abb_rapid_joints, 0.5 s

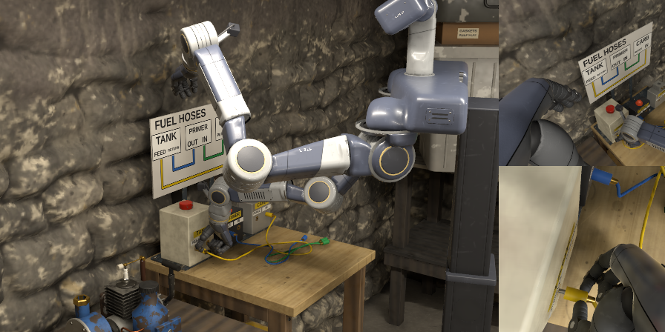R joints -22 47 41 42 -43 -70 128, 649 -183 49, 54 28 -80, -38 -76 -52, 3, tips 17 34 106, 18 58 109, 6 45 63, -10 43 56, -22 42 51. L joints 28 92 -35 71 91 -93 14, 536 78 583, -14 -43 -89, -78 60 -17, 96, tips 15 12 123, 21 -106 124, 4 -106 125, -13 -107 122, -28 -104 102. Torso joints 739. Base. Camera -56 1700 907, 27 -92 -28, -96 -28 0
T_ROB_R: MoveAbsJ [-22.5,47.2,40.7,41.8,-42.7,-69.9,128.4], vmax, fine, tool0;
T_ROB_R: g_MoveTo 2.9;
T_ROB_R: Set_thumb [17.2,33.7,106.2];
T_ROB_R: Set_index [18.2,58.2,108.5];
T_ROB_R: Set_middle [6.5,44.8,62.7];
T_ROB_R: Set_ring [-10.0,43.2,55.8];
T_ROB_R: Set_little [-21.8,41.7,50.8];
T_ROB_L: MoveAbsJ [27.7,92.0,-35.2,71.1,90.7,-92.6,14.4], vmax, fine, tool0;
T_ROB_L: g_MoveTo 96.0;
T_ROB_L: Set_thumb [15.0,12.0,123.1];
T_ROB_L: Set_index [21.1,-105.7,124.2];
T_ROB_L: Set_middle [4.0,-106.2,125.3];
T_ROB_L: Set_ring [-12.6,-106.9,121.5];
T_ROB_L: Set_little [-28.1,-104.4,102.2];
Set_torso [738.8];
Set_base [0.0,0.0,0.0];

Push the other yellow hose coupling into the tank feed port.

T_ROB_R: MoveAbsJ [-22.2,47.6,40.6,41.3,-42.9,-69.8,128.5], vmax, fine, tool0;
T_ROB_R: g_MoveTo 0.0;
T_ROB_R: Set_thumb [20.5,54.3,94.0];
T_ROB_R: Set_index [23.1,37.1,94.3];
T_ROB_R: Set_middle [6.5,44.8,63.7];
T_ROB_R: Set_ring [-10.0,43.2,56.8];
T_ROB_R: Set_little [-21.4,41.4,51.2];
T_ROB_L: MoveAbsJ [27.6,92.0,-35.3,71.0,90.7,-92.6,14.3], vmax, fine, tool0;
Set_base [0.2,0.0,0.0];
